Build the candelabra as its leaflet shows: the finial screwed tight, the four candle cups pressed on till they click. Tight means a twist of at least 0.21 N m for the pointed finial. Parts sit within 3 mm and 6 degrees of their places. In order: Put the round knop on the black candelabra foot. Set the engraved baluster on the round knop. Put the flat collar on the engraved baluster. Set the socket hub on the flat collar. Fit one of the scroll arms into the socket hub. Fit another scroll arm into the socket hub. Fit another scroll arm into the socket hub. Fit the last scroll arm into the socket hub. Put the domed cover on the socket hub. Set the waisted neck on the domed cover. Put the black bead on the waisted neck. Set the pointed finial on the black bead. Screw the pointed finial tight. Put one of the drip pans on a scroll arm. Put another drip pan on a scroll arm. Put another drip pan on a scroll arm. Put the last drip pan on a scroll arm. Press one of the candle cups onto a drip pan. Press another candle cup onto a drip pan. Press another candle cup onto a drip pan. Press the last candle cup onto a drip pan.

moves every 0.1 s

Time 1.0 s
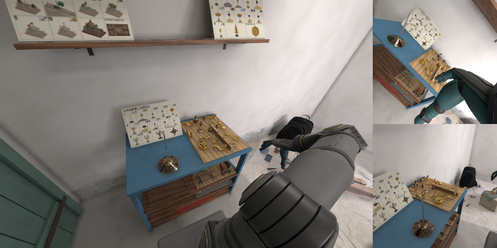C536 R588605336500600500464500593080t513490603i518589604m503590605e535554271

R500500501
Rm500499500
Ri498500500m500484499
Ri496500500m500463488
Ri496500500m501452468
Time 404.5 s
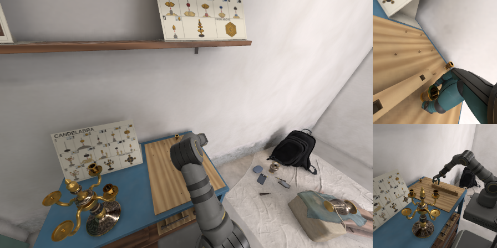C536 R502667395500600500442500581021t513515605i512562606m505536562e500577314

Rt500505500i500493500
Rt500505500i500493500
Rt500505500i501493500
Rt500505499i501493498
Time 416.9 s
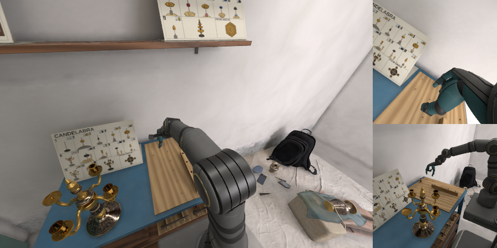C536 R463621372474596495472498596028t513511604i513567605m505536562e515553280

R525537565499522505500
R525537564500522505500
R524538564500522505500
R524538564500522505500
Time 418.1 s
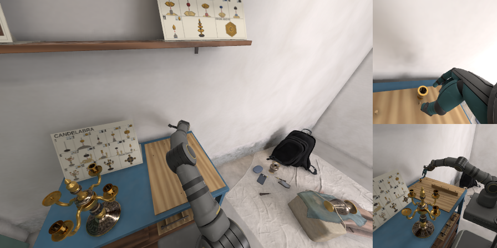C536 R485653429462591515537500593028t513511604i513567605m505536562e495589319

hold
R502507510
R500502503
hold
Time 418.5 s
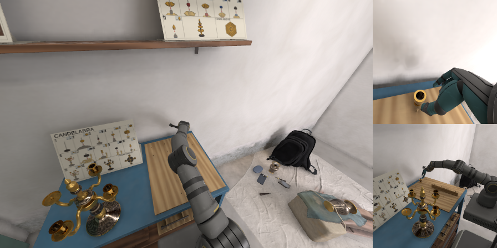C536 R486656432461591518541500591028t513511604i513567605m505536562e496596323

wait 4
R499500499
R499500498
hold
hold
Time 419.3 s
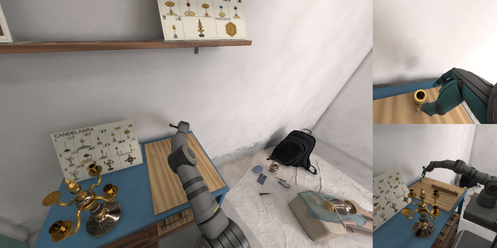C536 R485656432461591518541500591028t513511604i513567605m505536562e496596323

hold
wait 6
R500501501
R494509506
R489519511
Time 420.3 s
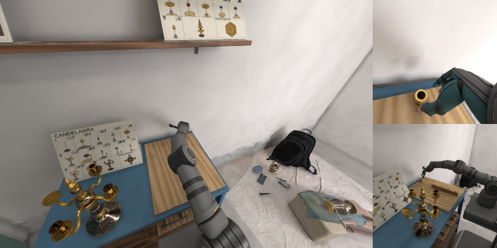C536 R485657433461590518541500591028t513511604i513567605m505536562e496596323

R487527512
R490528510500500499500
R494524505
R497519503
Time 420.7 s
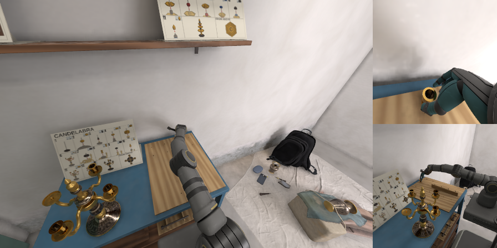C536 R481665435462591517541500591028t513511604i513567605m505536562e496605326

R499512501
hold
hold
hold
hold
